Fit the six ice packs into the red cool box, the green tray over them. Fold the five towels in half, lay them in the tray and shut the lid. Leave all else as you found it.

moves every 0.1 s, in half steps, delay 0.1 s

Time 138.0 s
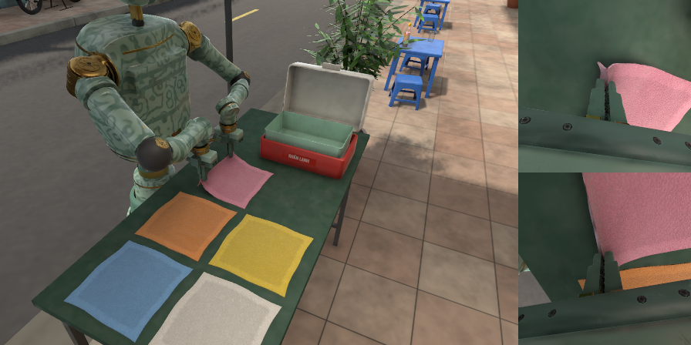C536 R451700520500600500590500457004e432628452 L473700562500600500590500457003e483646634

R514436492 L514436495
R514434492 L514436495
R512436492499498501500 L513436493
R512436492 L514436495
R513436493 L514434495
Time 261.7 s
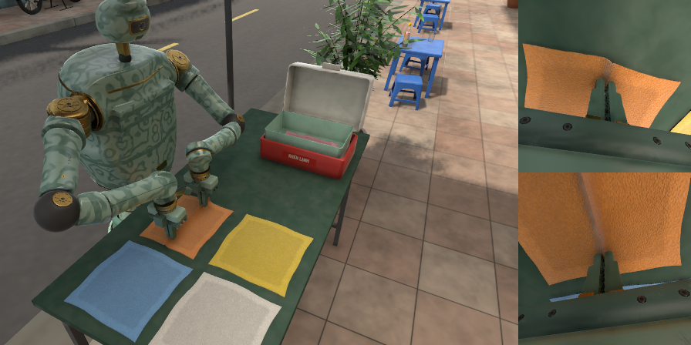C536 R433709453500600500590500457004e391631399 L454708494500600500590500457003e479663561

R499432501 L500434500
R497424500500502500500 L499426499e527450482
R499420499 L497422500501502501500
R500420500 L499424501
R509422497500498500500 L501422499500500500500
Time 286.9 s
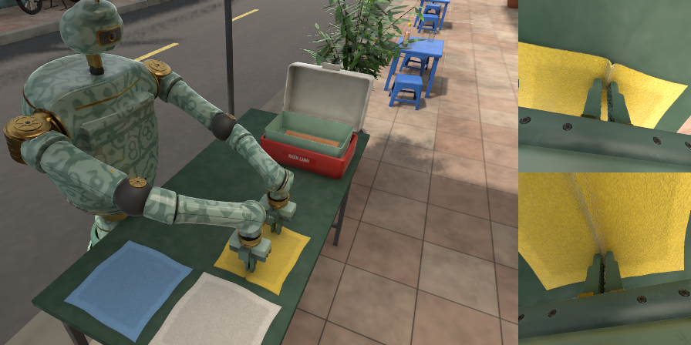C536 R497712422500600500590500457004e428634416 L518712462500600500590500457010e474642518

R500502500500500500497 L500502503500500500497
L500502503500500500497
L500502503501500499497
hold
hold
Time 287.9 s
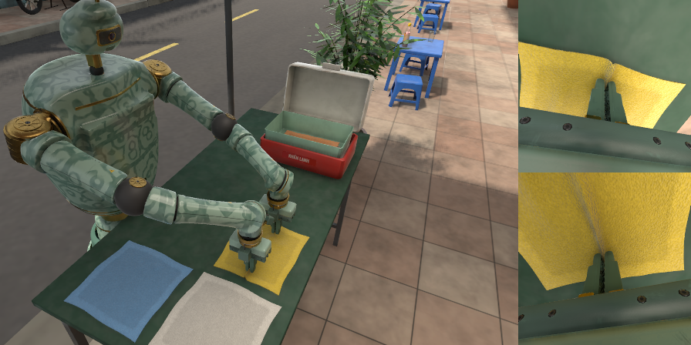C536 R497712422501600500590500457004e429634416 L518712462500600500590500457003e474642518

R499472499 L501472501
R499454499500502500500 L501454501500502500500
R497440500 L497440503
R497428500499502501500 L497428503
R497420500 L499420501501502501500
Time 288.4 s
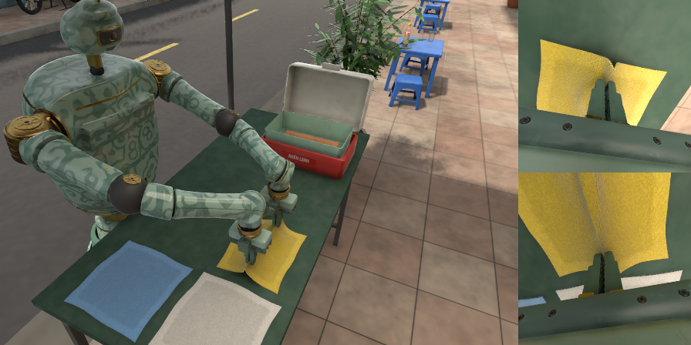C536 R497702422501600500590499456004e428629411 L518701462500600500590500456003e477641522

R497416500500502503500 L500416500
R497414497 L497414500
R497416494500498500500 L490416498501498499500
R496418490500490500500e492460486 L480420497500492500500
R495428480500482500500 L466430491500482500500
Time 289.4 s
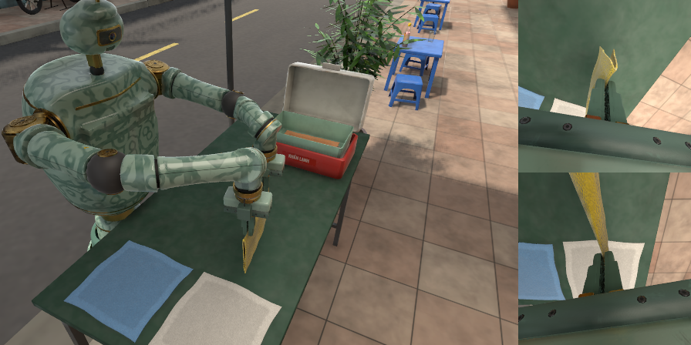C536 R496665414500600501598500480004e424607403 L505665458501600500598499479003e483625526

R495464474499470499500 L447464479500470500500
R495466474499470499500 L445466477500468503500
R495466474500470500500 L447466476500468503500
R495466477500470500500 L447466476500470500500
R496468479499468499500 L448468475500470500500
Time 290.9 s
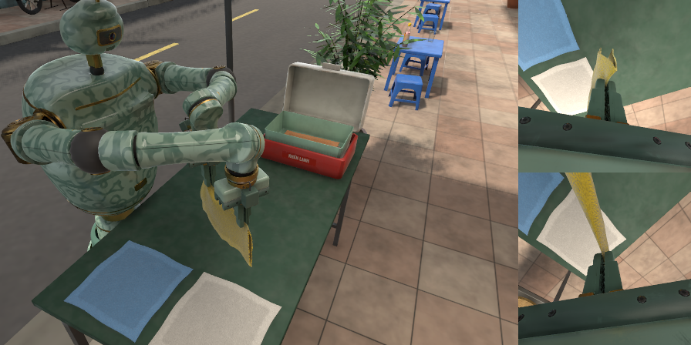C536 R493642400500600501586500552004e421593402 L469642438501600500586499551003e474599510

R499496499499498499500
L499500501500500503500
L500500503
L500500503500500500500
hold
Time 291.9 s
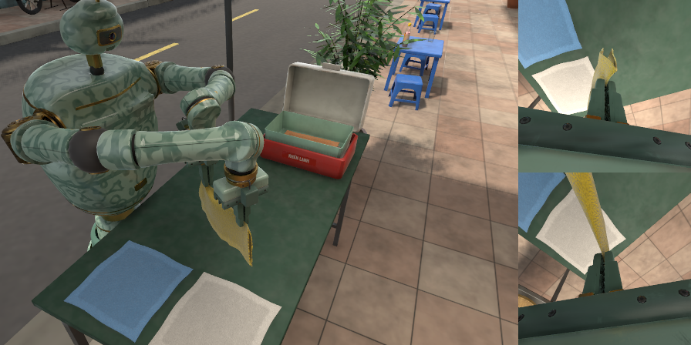C536 R492642399500600501585499553004e420592402 L468642438500600500585500553003e473598509

hold
B500506505
B501518514
B502532525
B502544535
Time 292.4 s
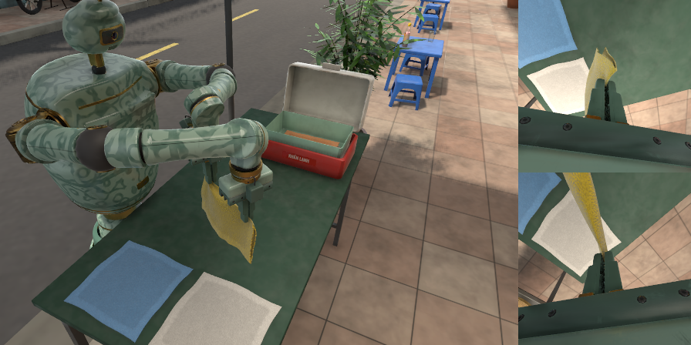C536 R497642406501600501584499555004e423592405 L472642443501600500583499555003e474598514

B502554542
B502560546
B502561548
L497498503 B502558546
B502552541
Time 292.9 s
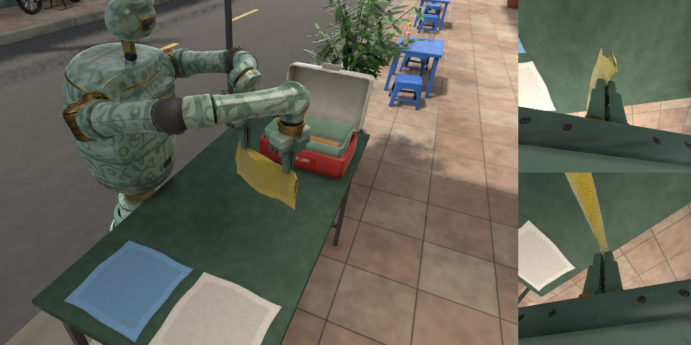C536 R525642457500600500573500568004e451592441 L494642490500600500573500568003e484598556

B502542533
B502529523
B501515511
B501506505
B504507508
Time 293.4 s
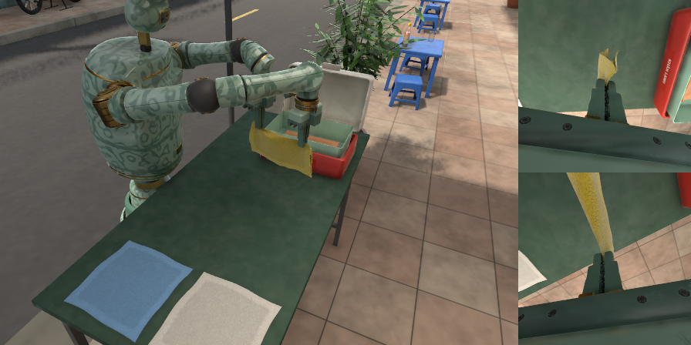C536 R537642486500600500567500574004e466592467 L503642516500600499567500574003e487598585

B508515515
B512524522
B515530528
B517535533
B518538536
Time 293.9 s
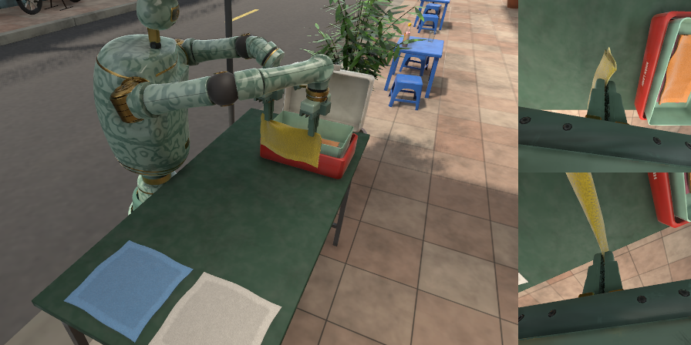C536 R549642507500600501561500579003e478592481 L513642534500600500561500579003e491598600

B519540538
B519541538
B519540538
B518537535
B516533531
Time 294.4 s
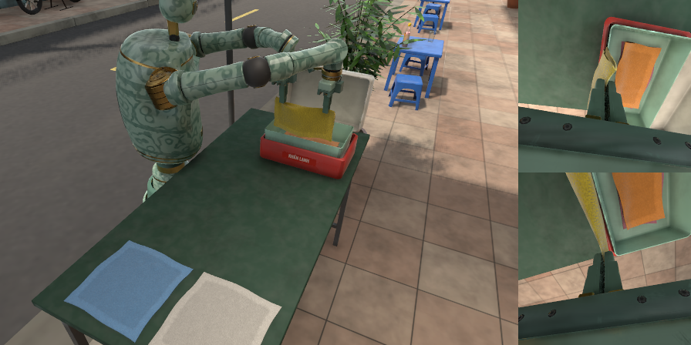C536 R567642550500600500550500587003e500592514 L527642572500600500549500587003e497598634

B513528526
B510521520
B507514513
hold
hold
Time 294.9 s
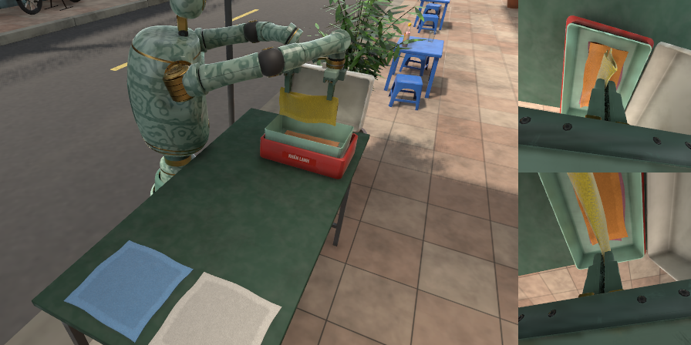C536 R574642575500600500543500590003e512592537 L533642594500600500543500590003e498598655

hold
hold
hold
hold
hold
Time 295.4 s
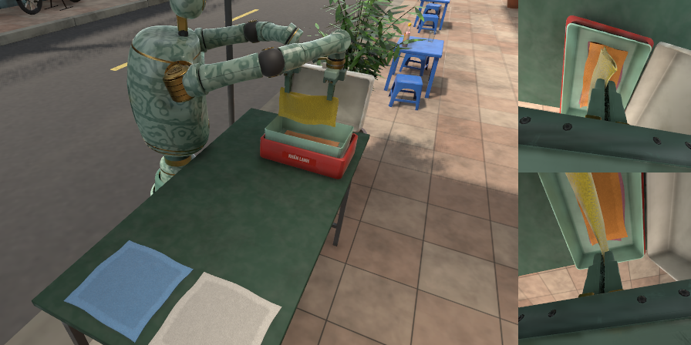C536 R574642574500600501543500590003e512592537 L533642593500600500543500590003e498598656

hold
hold
hold
hold
hold
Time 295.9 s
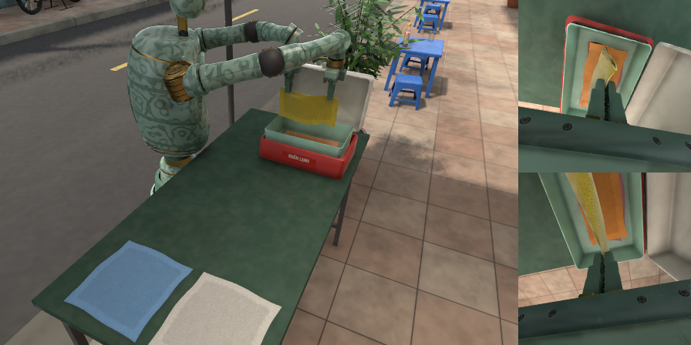C536 R574642574500600501543499590003e512592537 L533642593500600500543500590003e498598656

hold
hold
hold
hold
hold
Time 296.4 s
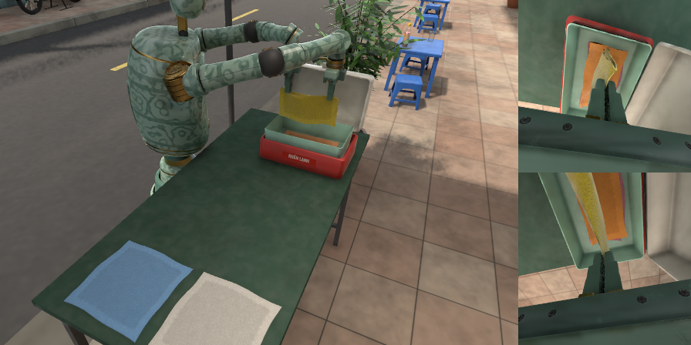C536 R574642574500600501543499590003e512592537 L533642593500600500543500590003e498598656

hold
hold
hold
hold
hold
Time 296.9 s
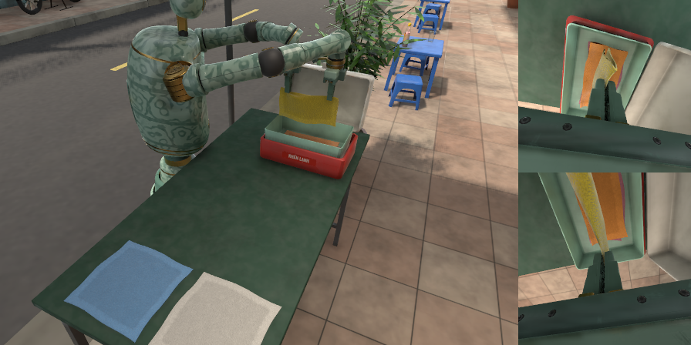C536 R574642574500600501543499590003e512592537 L533642593500600500543500590003e498598656

hold
hold
hold
hold
hold
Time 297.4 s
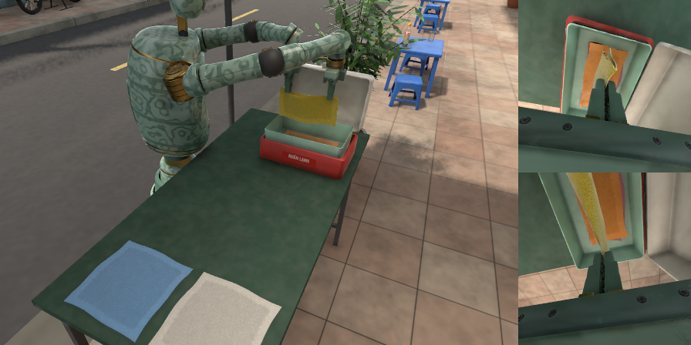C536 R574642574500600501543499590003e512592537 L533642593500600500543500590003e498598656

hold
hold
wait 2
R510510505511500495500 L510510507511500495500
R519522512521500491500 L522522518521500491500
R525530515526500487500 L526532522526500489500
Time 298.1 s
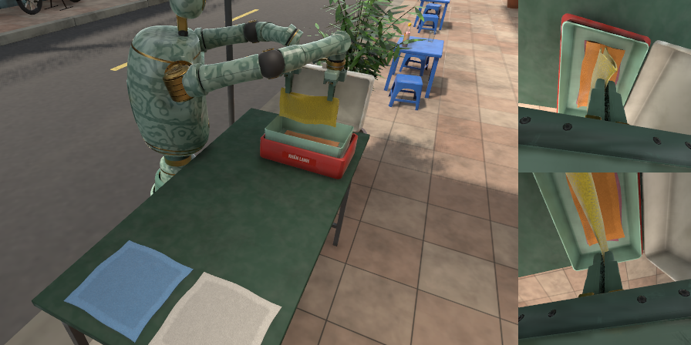C536 R575643575502600506543494590003e512593536 L534643594503600505543494590003e498598655

R525534520524500488500 L525534526524500488500
R522536526520500489500 L522536529520500489500
R519538529516500491500 L519538529516500493500
R516538526513500493500 L516538529511500495500
R515538524510500496500 L513538529510500496500
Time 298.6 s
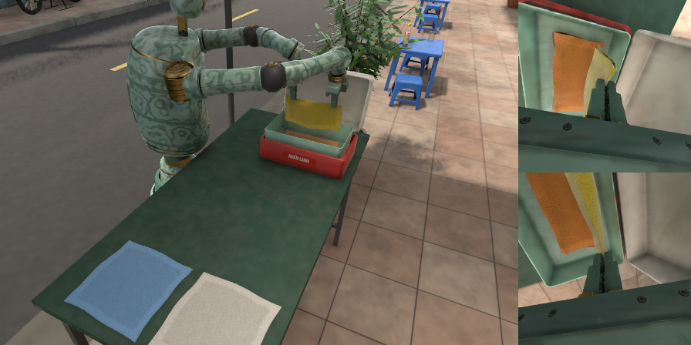C536 R581653581511597523541475587003e513603530 L541653601511597523542475587003e498601651

R512536527509500495500 L512540530510500496500
R512538527509500495500 L511540529507500496500
R508540517 L507540519506500497500
R501542504 L503542506501500499500
R493540487494500500500 L493542487496500501500
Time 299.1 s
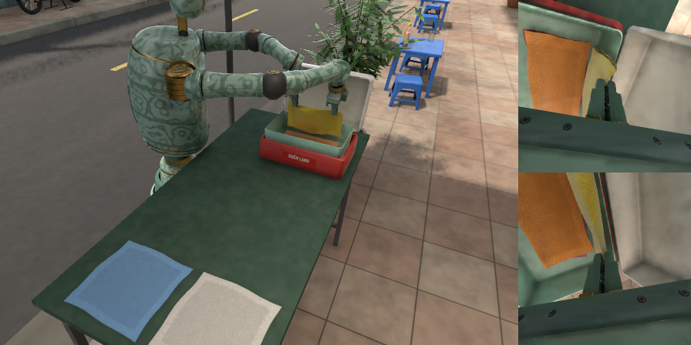C536 R584664586513595529541468586003e514610533 L544664607514595529541468585003e499607654

R488538473490500504500 L485538476493500504500
R485536467490500504500 L481536468490500504500
R484534466490500504500 L483536467489500505500
R483534467489500505500 L483536467489500505500
R485536467489500505500 L483536467489500505500
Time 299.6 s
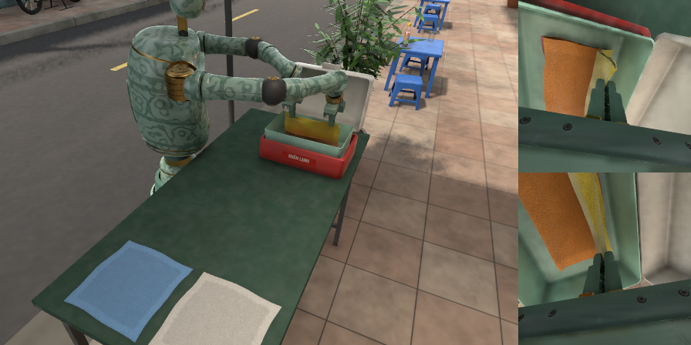C536 R580675579510597521541476588003e514614530 L540675600510597521542477588003e499615652

R485536467489500505500 L483536467489498505500
R484536466490500504500 L483536467489498505500
R483534467490500504500 L483536467490500507500
R484534468489500505500 L483536467489500505500
R485532470489500505500 L484534471489500505500
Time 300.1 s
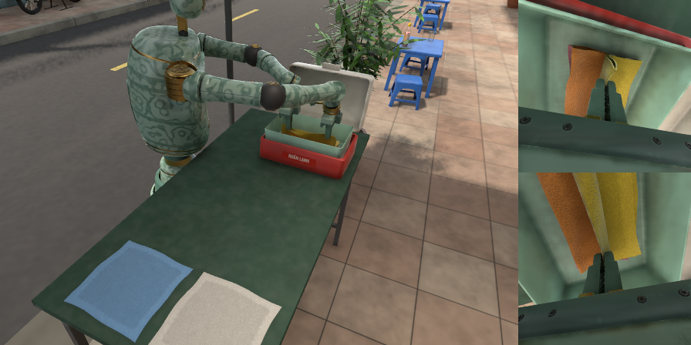C536 R576685571506599512542487590003e513617526 L536685591505599512543487590003e498622648

R488530473489500505500 L487530474489500505500
R489526477489500505500 L488526476489500505500
R491522481490500504500 L488522478490500504500
R492518483491500503500 L489518483493500504500
R493514487491500503500 L490514487493500504500
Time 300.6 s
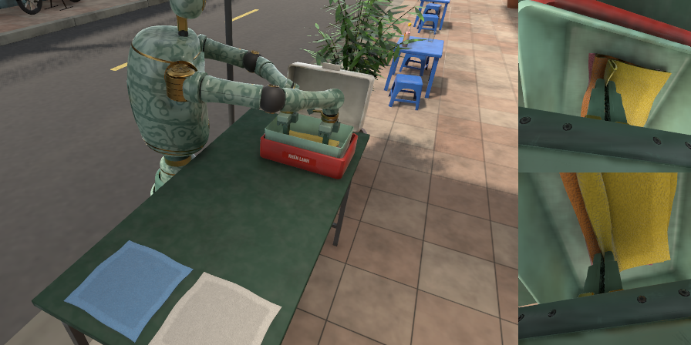C536 R573692564501600503543497590003e513619526 L533692585501600502543497590003e497628647

R496508493 L493508493
hold
hold
R500498497
R500498497500500500521 L497500500499500501521
hold
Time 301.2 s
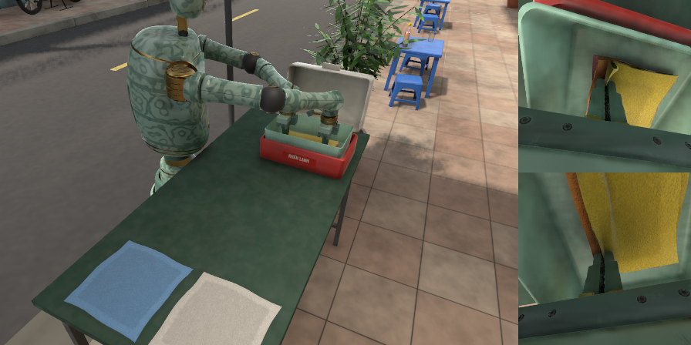C536 R573694563500600500543500590003e513620527 L533693584501600500543500590003e497630646

hold
hold
hold
hold
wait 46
R500486503 L500486500
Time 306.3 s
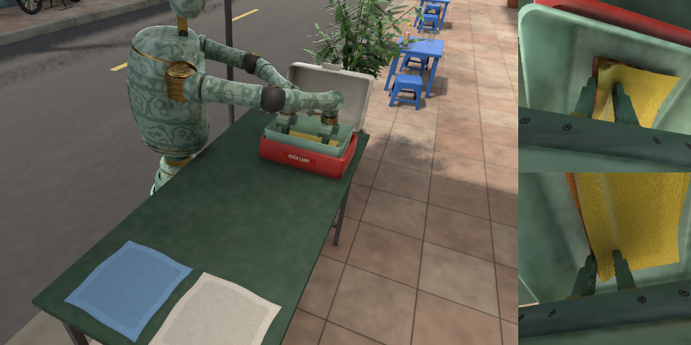C536 R573694563500600500543500590024e513620527 L532694584500600499543501590024e497630647

R500470503 L500470503
R498454504 L500454506
R497444506 L498444507
R497436508 L498436507
R495430510 L497432508
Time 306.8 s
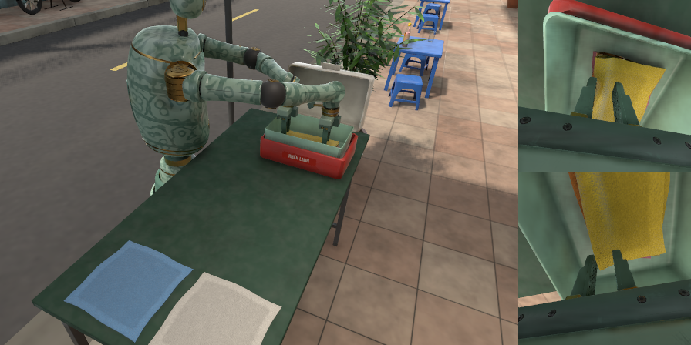C536 R573683564500600500543500590024e513615526 L533683585500600499543500590024e498625649

R495432510 L495432510
R494436508 L495436510
R496446507 L497446508
R497452506 L497454506
R497462506 L496462504
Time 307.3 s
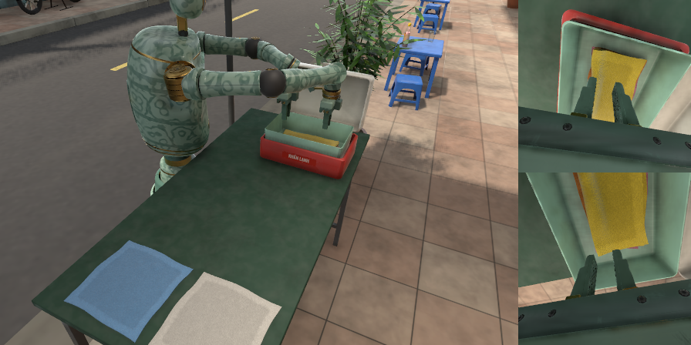C536 R572667566500600500543500590024e513605526 L532667587500600499543500590024e499615652

R497468506 L497468506
R497482503 L498482504
hold
L499500499
hold
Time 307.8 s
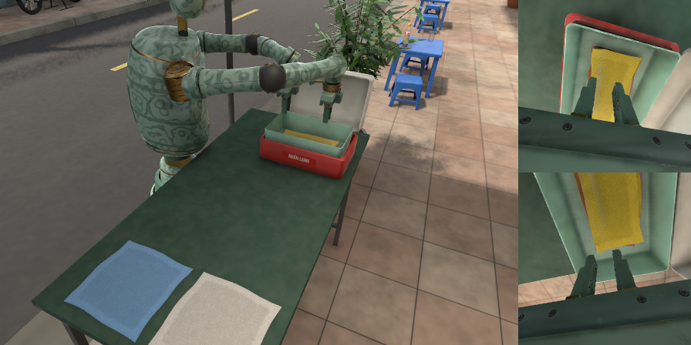C536 R572662567500600500543500590024e512602526 L532662588500600499543501590024e499611653

R499500501499500499500
hold
B499498498
R499498499 B496493493
B493485485
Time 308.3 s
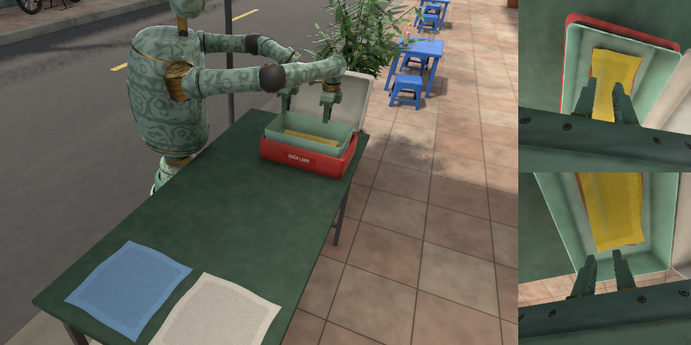C536 R572662566500600500543500590024e512602526 L531662587500600499543501590024e499611652

B489478477
B485471470
B481465465
B479461461
B478459458
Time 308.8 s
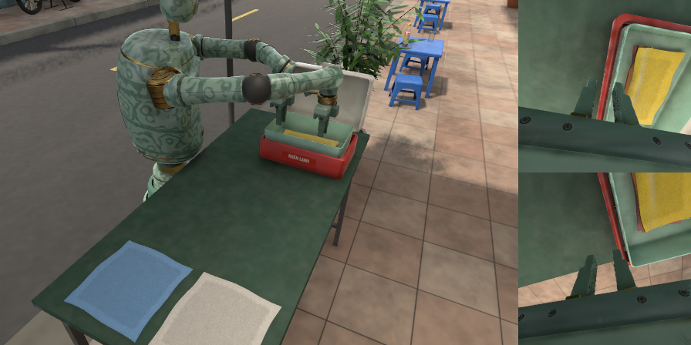C536 R561662534500600500552500585024e500602503 L524662559500600499552501585024e498611631

B477458456
B477458456
B478459457
L499498501 B480462461
B482466466
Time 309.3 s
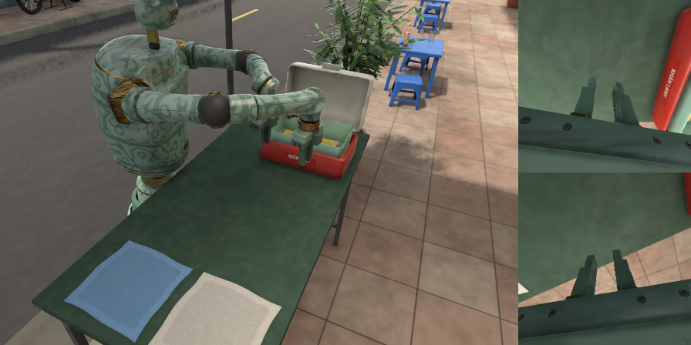C536 R539662487500600500565500576024e474602467 L505662518500600500565500576024e492611593

B485472472
B489479478
B493486485
hold
B499494494
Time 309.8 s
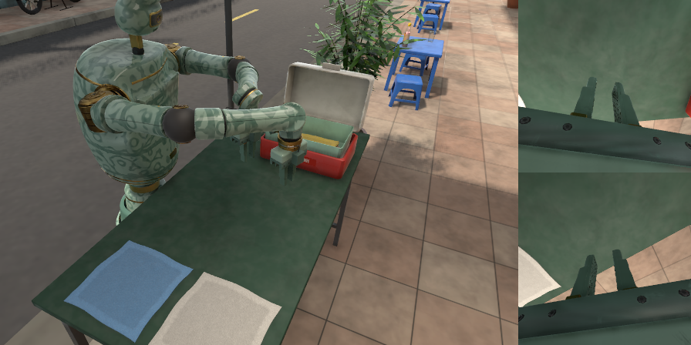C536 R524662464500600500571500570024e455602447 L493662498500600500571500570024e486611571

B500487488
B499476478
B498465469
B498457461
B498452456
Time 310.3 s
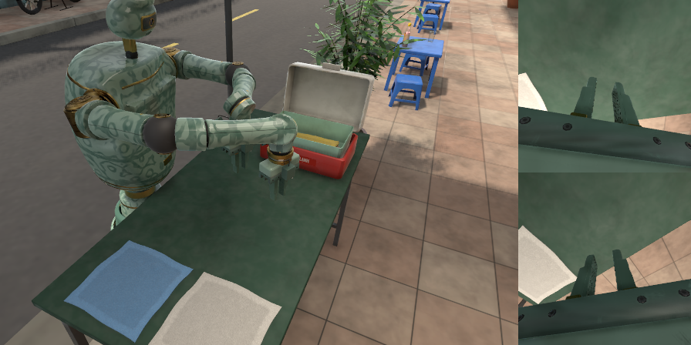C536 R514662443500600499576500564024e445602434 L486662479500600499576501565024e484611555

B497448453
B497447452
B497447452
B497451455
B497456460
